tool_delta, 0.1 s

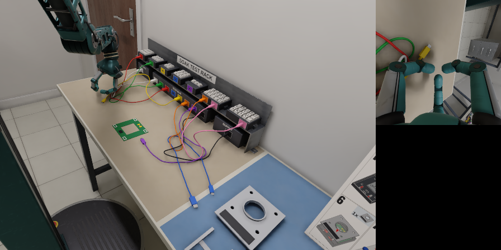R -349 516 878, -43 81 -39, -87 -49 -5, 17, tips 0 -17 136, 14 8 137, -15 9 137. Base. Camera 554, 6 60 80, 100 -9 0

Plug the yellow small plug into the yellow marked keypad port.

R495501511504506488500i500500500m500500500 B500500500
